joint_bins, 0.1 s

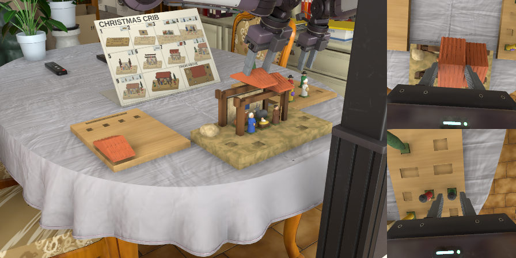R joints -9 -4 34 90 -25 -66 -10, 395 -388 864, 26 0 -97, -2 -100 0, 35. L joints 27 29 -101 117 11 -88 88, 242 -3 960, 38 0 -93, -1 -100 -1, 57. Torso joints 946. Base. Camera -487 718 1252, 74 -52 -42, -58 -81 -2

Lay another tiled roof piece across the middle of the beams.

128 128 128 128 128 128 128 80 128 128 128 128 128 128 128 110 128 128 128 128
